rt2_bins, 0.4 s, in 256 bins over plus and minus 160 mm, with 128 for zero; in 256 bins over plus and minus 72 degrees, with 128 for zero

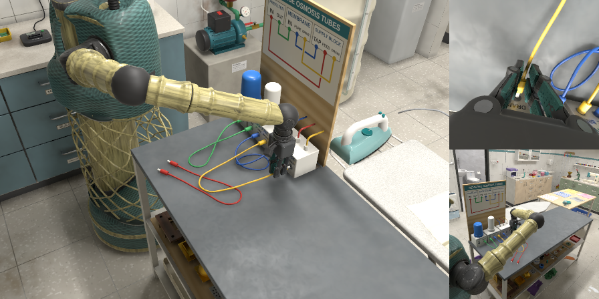R 865 -85 52, 0 -1 -100, -91 42 0, 14. Camera 1343 -1105 1122, -43 62 -66, 82 57 1

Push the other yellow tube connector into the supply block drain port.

0 132 135 128 128 128 128 255
